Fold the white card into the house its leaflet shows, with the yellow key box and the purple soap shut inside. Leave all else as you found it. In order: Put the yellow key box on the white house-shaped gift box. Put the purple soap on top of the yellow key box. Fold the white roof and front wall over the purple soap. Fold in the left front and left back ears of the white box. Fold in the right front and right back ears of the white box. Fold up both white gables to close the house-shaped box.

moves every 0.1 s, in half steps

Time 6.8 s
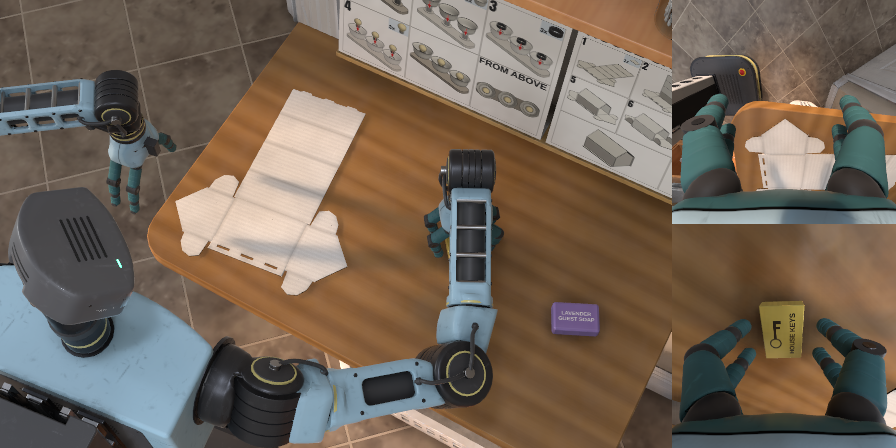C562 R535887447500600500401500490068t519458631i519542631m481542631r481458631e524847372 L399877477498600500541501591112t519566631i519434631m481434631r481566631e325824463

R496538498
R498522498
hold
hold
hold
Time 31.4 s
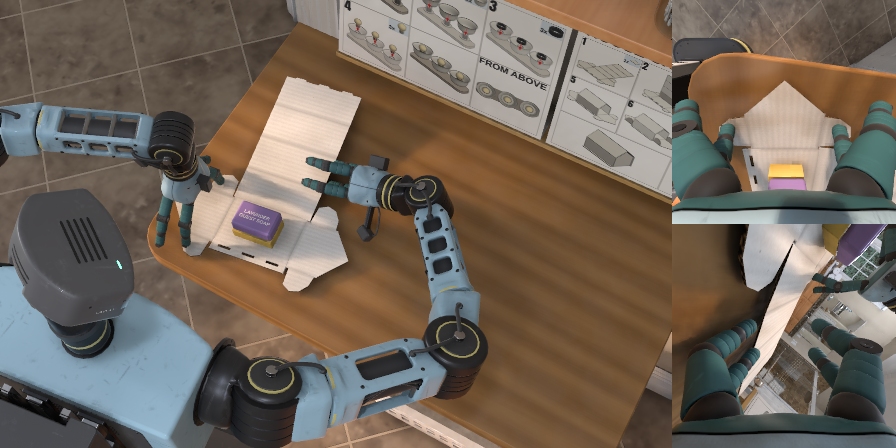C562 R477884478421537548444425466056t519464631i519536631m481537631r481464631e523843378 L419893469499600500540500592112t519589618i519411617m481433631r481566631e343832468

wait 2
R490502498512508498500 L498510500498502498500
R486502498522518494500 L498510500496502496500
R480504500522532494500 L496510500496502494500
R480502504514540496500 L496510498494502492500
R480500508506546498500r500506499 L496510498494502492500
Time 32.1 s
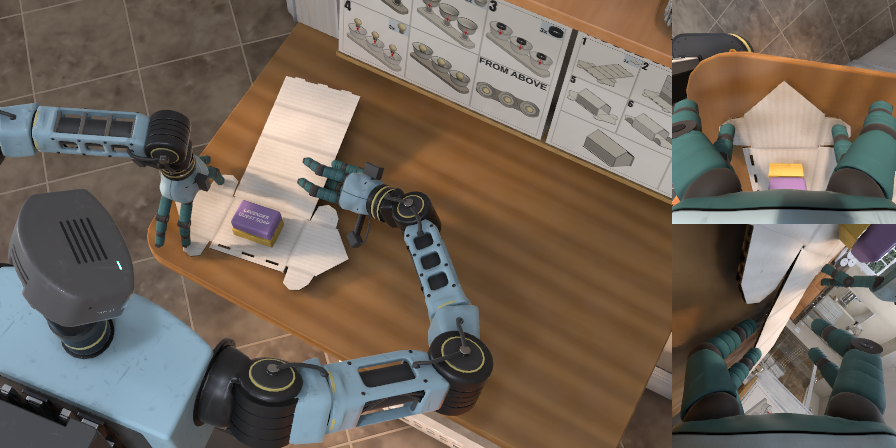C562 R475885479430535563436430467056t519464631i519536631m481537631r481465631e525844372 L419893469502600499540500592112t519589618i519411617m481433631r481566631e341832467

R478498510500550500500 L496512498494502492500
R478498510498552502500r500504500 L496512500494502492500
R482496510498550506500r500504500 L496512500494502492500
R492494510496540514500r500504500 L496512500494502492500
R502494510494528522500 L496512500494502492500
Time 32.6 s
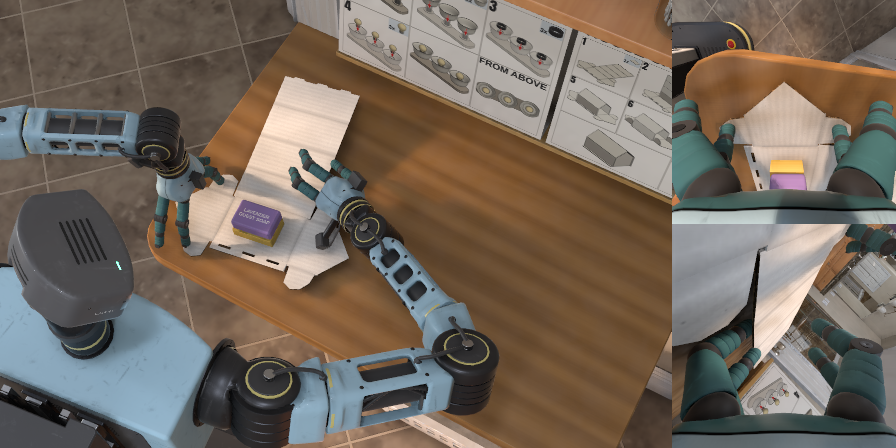C562 R473884481454534582430429491056t519464631i519536631m481537631r481465631e527837371 L419893469509599496540500592112t519589618i519411617m481434631r481566630e337833466

R508494510492520528500r500504500 L498512500494502492500
R510494508493516530500 L498512498494502492500
R512492508493514530500t500500501r500501500 L498512498494502492500
R512492506493514530500r500498500 L498512498494502492500
R512492508493514530500r500496500 L498512498494502492500
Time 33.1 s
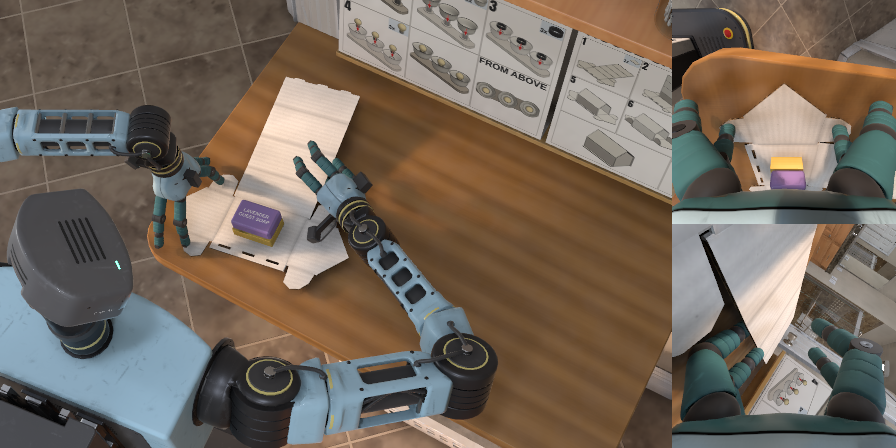C562 R475883483458530586445416502057t519463631i519536631m481537631r481468631e527840370 L418894469517598493540500592112t519589618i519411617m481434631r481566630e334834465

R512492508493512530500 L498512498494502492500
R512490514492508526500r500497500
R508486522490500520500
R507482532488490510500t500502499
R505478542488480504500
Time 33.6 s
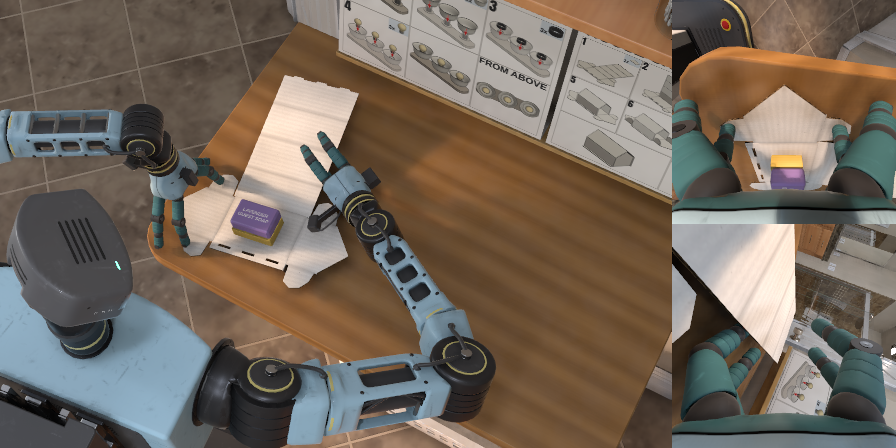C562 R477881486456528585460409509057t519463631i519536631m481537631r481464631e526842371 L418894469521597491540500592112t519589618i519411617m481434631r481566630e331835464

R505476548486472498500
R503474550486468496500
R503474552486468494500
R503474548486468492500
R503480536490478494500
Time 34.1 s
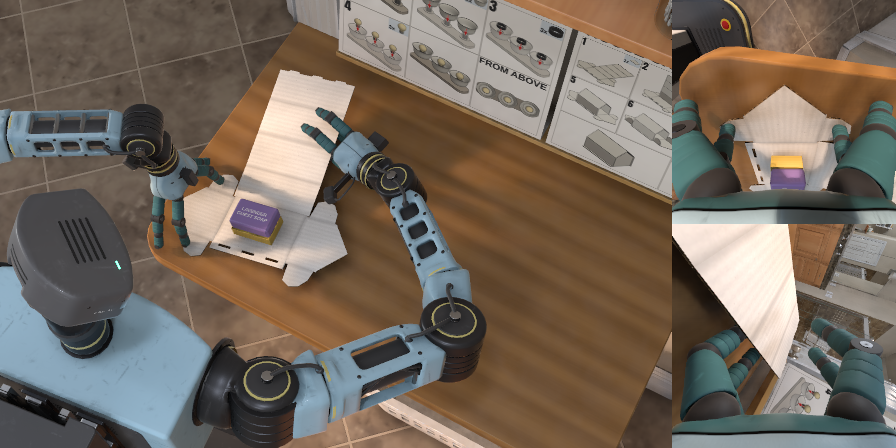C562 R478877496441536572456411509057t519463631i519536631m481537631r481464631e523836383 L418894469521597491540500592112t519589618i519411617m481434631r481566630e331835464

hold
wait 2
R500500500500500500500t500502501
hold
hold
Rt500501500
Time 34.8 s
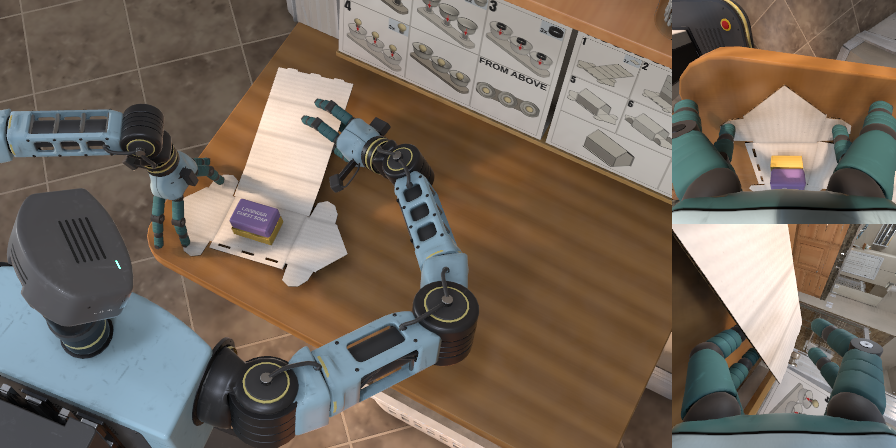C562 R478875498437539567454411509056t519464632i519536631m481537631r481464631e522835387 L418894469521597491540500592112t519589618i519411617m481434631r481566630e331835464

R498496496506498500500i500488500m500488500r500512500
R498492490516494498500t500500499
R498488484528492498500i500488500m500488500r500512500
R498486480534490497500i500488500m500487500r500509500
R498486480538490497500i500488500m500487500r500498500
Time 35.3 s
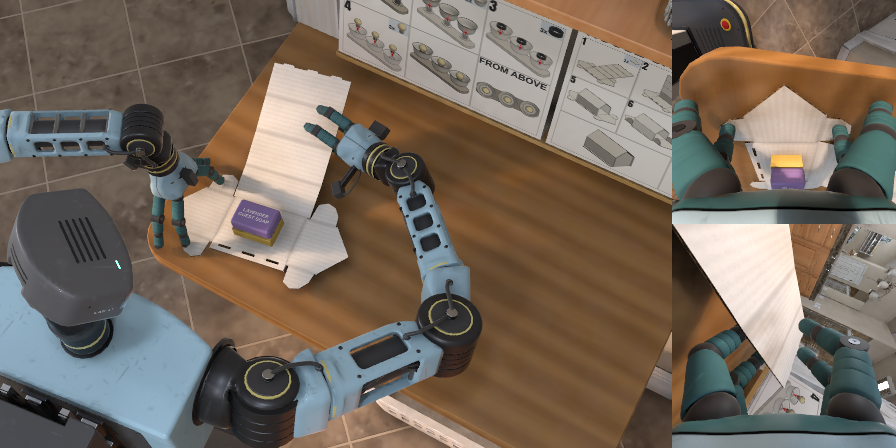C562 R477873496435531570453412495041t519464631i519521631m481521631r481476632e522838384 L418894469521597491540500592112t519589618i519411617m481434631r481566630e331835464

R498486480538490497500t500501500i500496499m500496499r500502499
R498484480538490497500t500512498i500488494m500488494r500517494
R498484478538488497500t500522495i500476486m500476486r500534485
R498484478538488497500t500527492i500468480m500468480r500539479
R498484476538488497500t500518494i500477486m500477485r500527484
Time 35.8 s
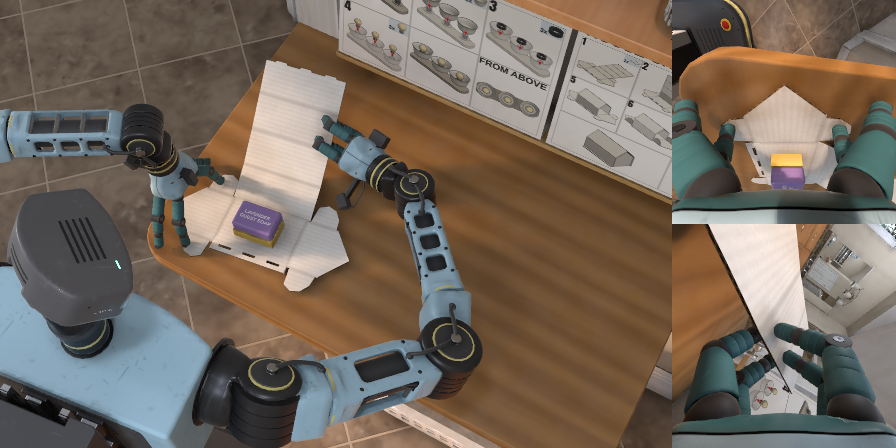C562 R477870492430514570452418469000t519484626i519497620m481505625r481491626e522847379 L418894469521597491541500591112t519589618i519411617m481434631r481566630e331835464

R496482476538488497500t500515494i500484492m500474484r500530482 L498510498
R496482474538486499500t500514495i500485493
R496480474538486497500
R494482472538486497500t500514494i500484490r500531480
R494482472538486497500m500474482r500531479
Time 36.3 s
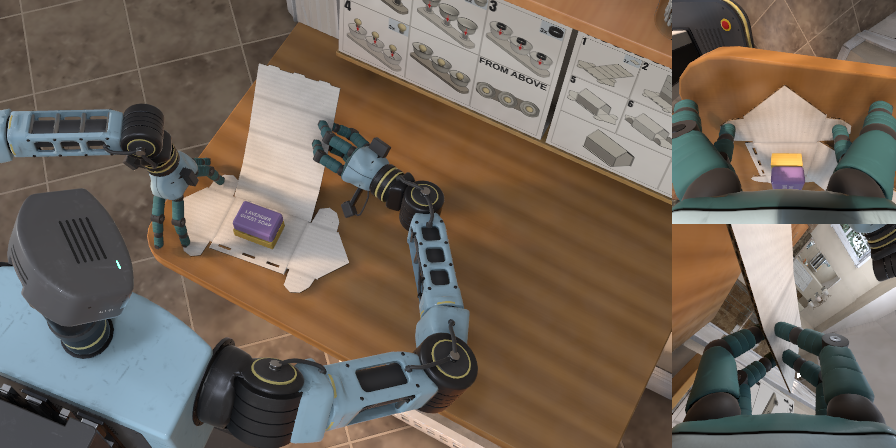C562 R476866487424498565454430445000t519485627i519498623m481504626r481491628e520853376 L418894469521597491541500591112t519589618i519411617m481434631r481566630e331835464

R492482472538484497500
R492484474536484495500
R492484474536484493500
R492486472534484493500
R492486472534484493500
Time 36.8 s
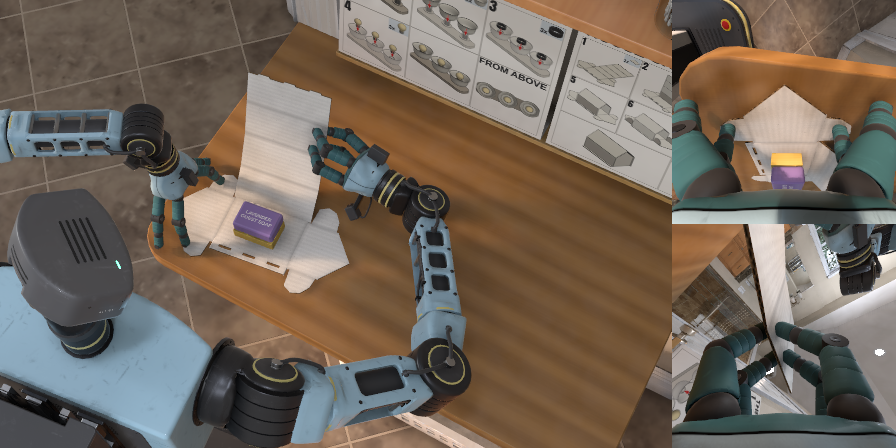C562 R474862481418486555459447425000t519485627i519498624m481504627r481492628e517857376 L419894469521597490541500591112t519589618i519411617m481434631r481566630e331835464

R494486472534484493500i500483488m500473481
R494486472536484491500
R496488476530488493500
R498492484520492496500
hold
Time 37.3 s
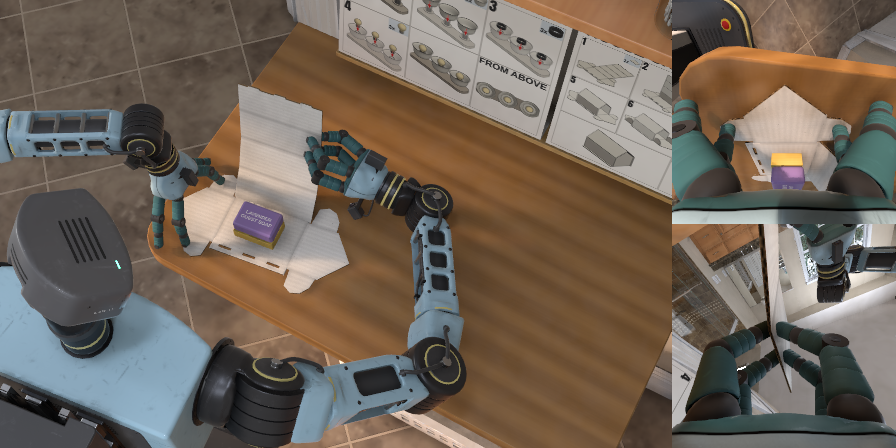C562 R473860477413480545464465414000t518485627i519498624m481505627r481492628e516859377 L419894469521597490541500591112t519589618i519411617m481434631r481567630e331835464

Rt500513494i500482487m500473479
hold
hold
R496496486514500494500
R492492474530500487500
R487490462542500483500
